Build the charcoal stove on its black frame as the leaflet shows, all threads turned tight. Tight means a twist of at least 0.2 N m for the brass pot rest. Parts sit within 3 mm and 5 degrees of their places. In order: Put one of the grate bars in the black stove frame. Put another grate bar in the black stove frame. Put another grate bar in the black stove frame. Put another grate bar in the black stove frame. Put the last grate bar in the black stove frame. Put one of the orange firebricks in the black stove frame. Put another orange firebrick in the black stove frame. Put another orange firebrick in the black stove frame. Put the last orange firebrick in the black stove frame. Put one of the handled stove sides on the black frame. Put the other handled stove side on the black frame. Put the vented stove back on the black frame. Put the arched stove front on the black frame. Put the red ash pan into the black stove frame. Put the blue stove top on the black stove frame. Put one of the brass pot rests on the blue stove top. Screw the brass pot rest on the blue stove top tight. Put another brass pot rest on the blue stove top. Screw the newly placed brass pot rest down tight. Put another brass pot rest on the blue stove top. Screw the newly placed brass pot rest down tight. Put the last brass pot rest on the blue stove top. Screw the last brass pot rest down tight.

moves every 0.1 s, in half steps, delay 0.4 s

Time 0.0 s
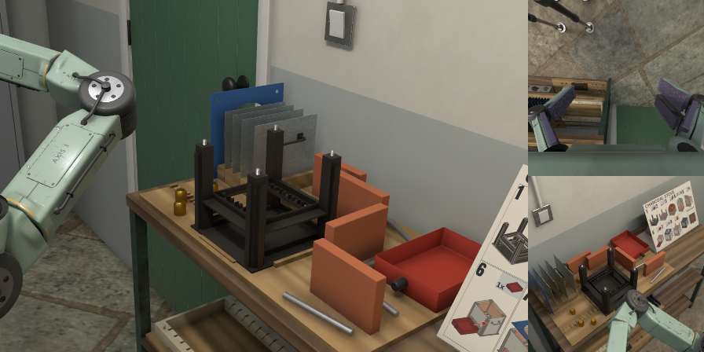C523 R353613527500600500436500577120e437575502

hold
R500494500
R500480500e500482500
R500462500e500464500
R500452500e500454500
R500452500e500454500
R500460500e500456500
R500474500e502466502
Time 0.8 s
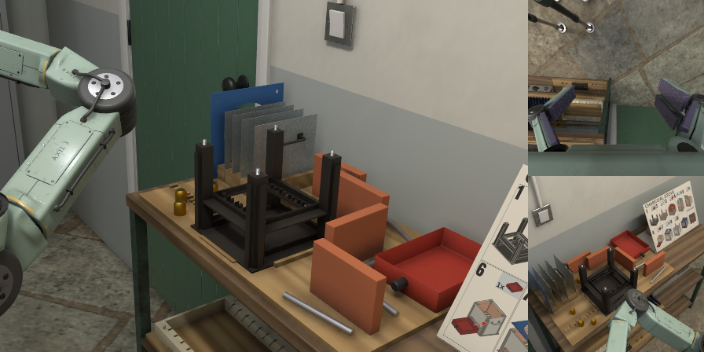C523 R353610527500600500436500577120e436573502

R500490500
hold
hold
hold
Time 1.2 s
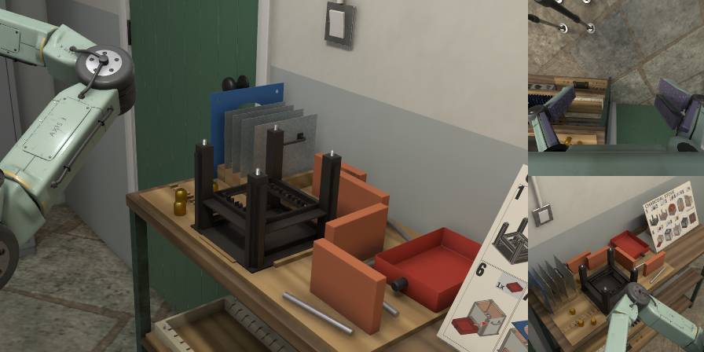C523 R353600527500600500436500577120e436564502

hold
R528496494500506500460
R557494488500512500460
R585494482502520500460
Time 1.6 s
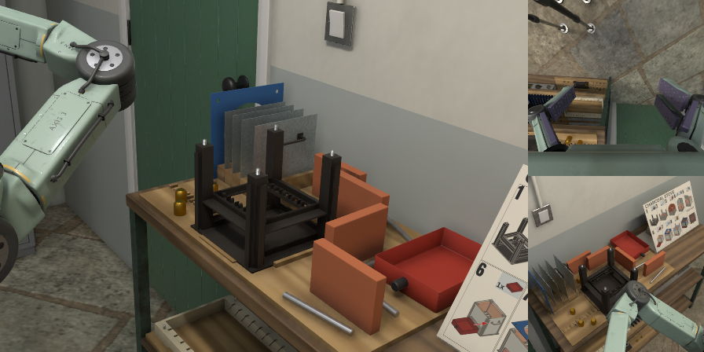C523 R353600527500600500436500577120e437562502

R601492477502524500460
R607492475500524500460
R610492473500526500460
R612490470500526500460
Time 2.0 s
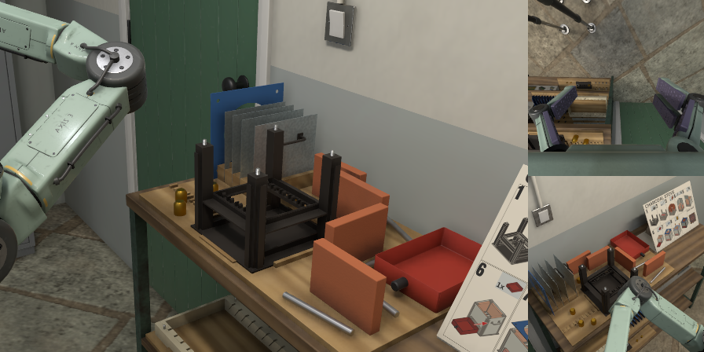C523 R361599525500600500440500580113e442562499

R610490471500526500460
R610490471500526500460
R610490471500526500464
R608488471498526500500
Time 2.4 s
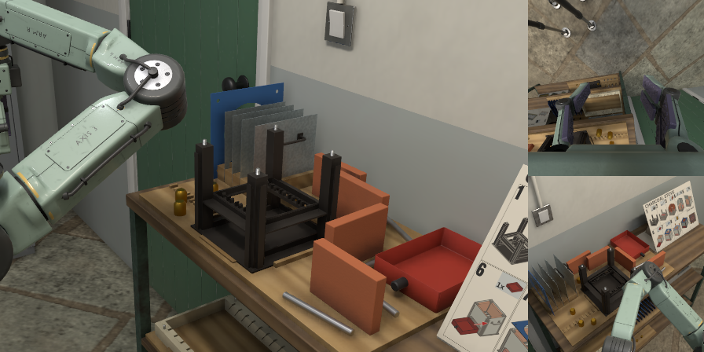C523 R383598520499600502456498590078e460563486

R606488471498526500500e541498393
R610488471500526500500e534496385
R608486471500526500500e523492388
R608486473500526500500e515494395
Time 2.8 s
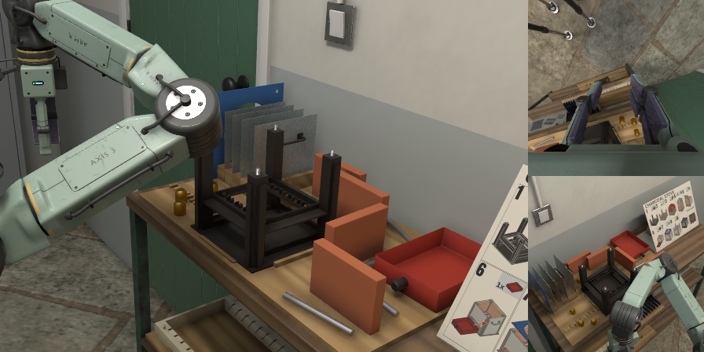C523 R406595513499600503473497596041e475568468

R611484475500524500500e508494403
R607484475500524500500e498486408
R611482475500524500500e495490418
R609482477500524498500e494496436
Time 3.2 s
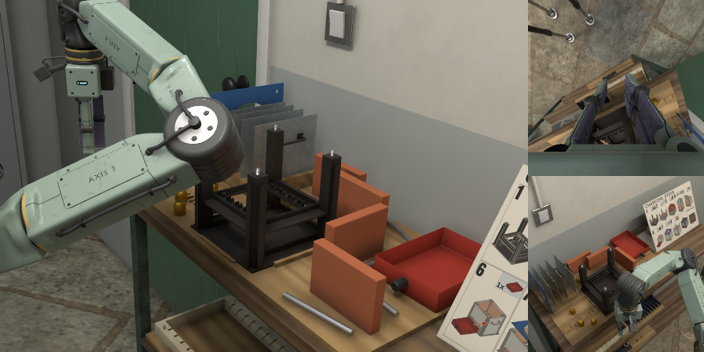C523 R429593507498600503492497600028e483569445

R607484479498524498500e486484441
R609484481498524500500e483478449
R611484479500524500500
R613488480500524498500
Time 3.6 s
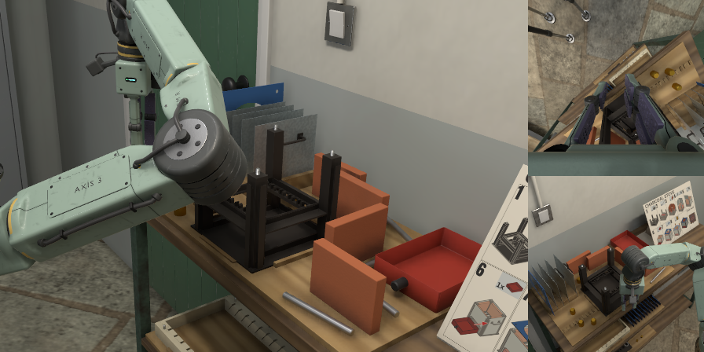C523 R452589502498600504510496599028e483567425

R611492481500524498500
R609496481500524498500
R609500477498524498500
R607508477498526498500
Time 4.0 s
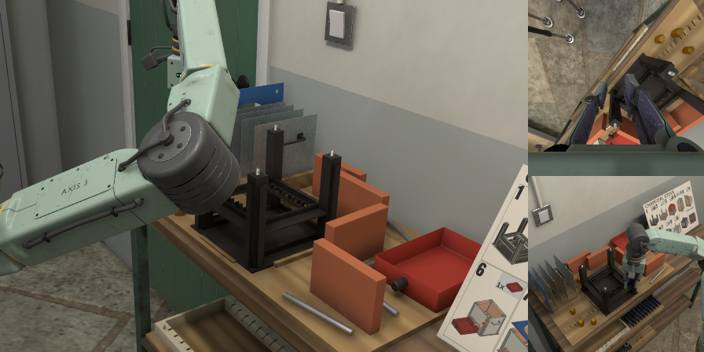C523 R475586497498600504527497596028e481565415

R609516475498526498500
R602528471498526498500
R600538469498528498500
R596548466500528498500e501506492
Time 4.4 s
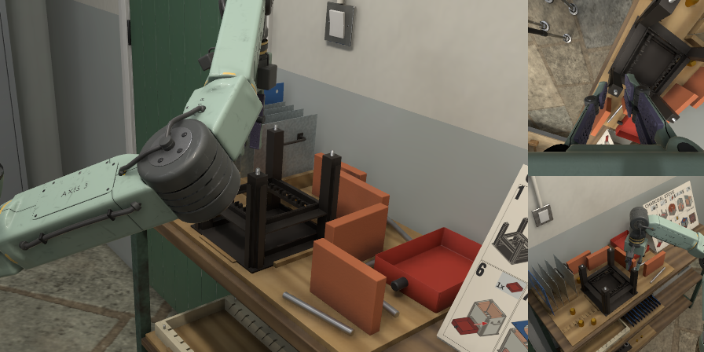C523 R498585492498600503544498590028e481567413

R592556464500528498500e497500488
R586562460498528498500
R582570460498528498500
R574578463498526498500
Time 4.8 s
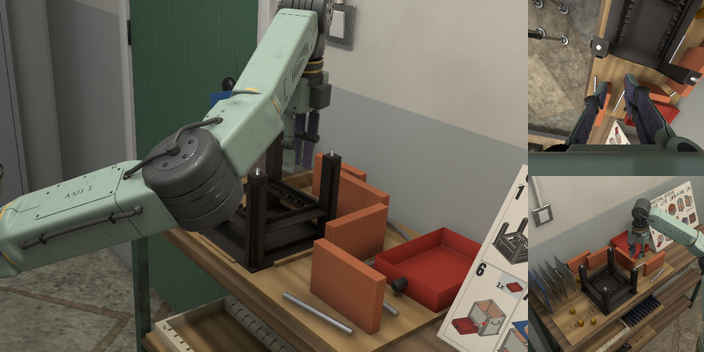C523 R520591486499600502561499579028e482569413

R568582463498524498500
R558582468498522498500
R544578473500518498500
R529562484500512498500
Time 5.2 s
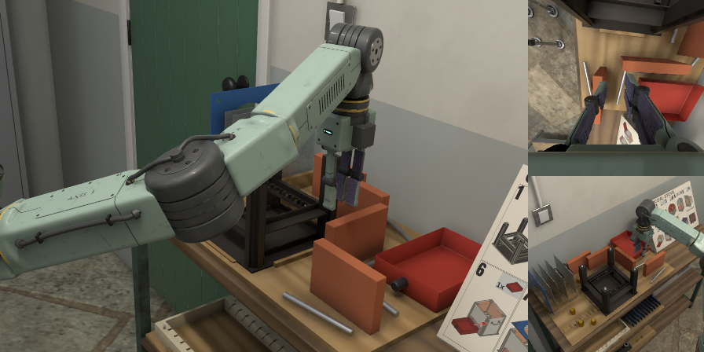C523 R537604477499600501576500565028e483572411

R515544491
R504522500
hold
hold
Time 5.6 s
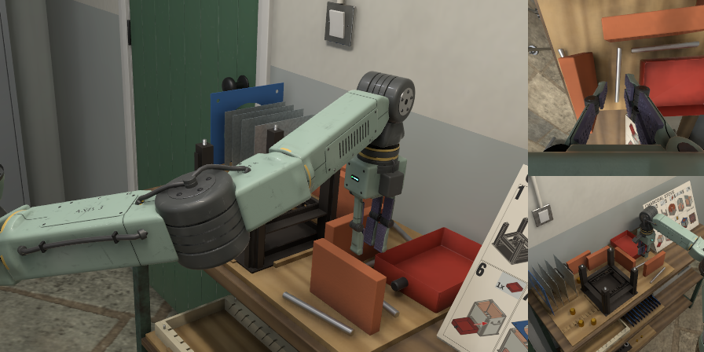C523 R548621470499600501584500554028e485580409

hold
hold
hold
hold
R504522496500502500500
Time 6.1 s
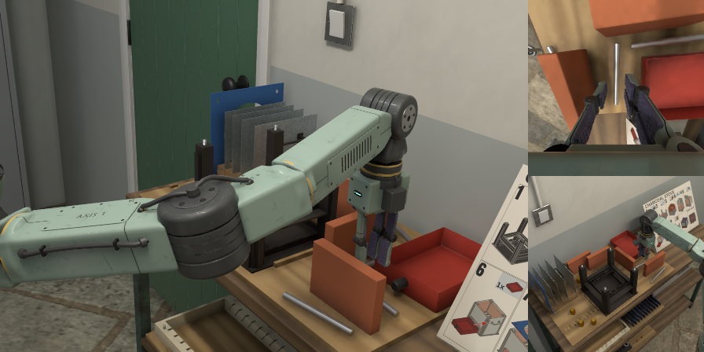C523 R550625470500600500585500553028e486583408

R505546492
R505562492500502500500
R502560496
R500546500
R500534500
R500516500
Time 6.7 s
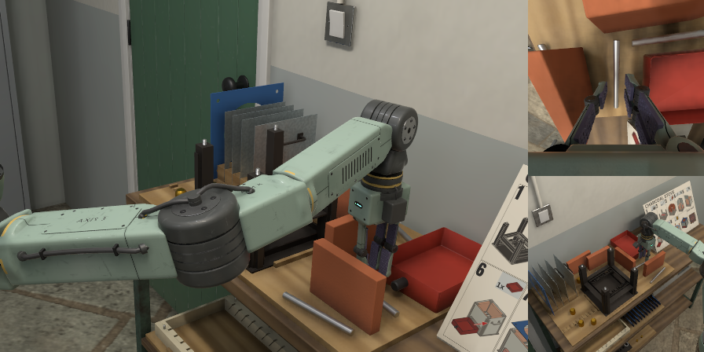C523 R550631469500600500586500552028e486585407

hold
hold
R500500500500500500472
hold
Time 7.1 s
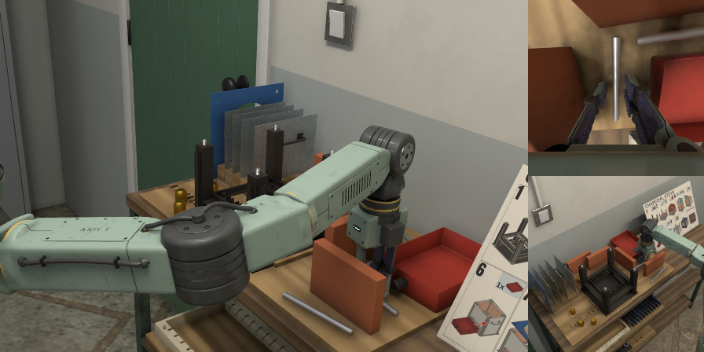C523 R551640468500600500586500552028e487590405

hold
hold
hold
hold
hold
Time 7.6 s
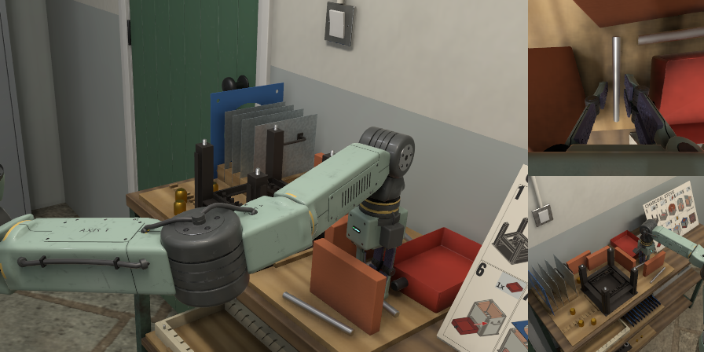C523 R551640468500600500586500552024e487590405

hold
hold
hold
R500472500
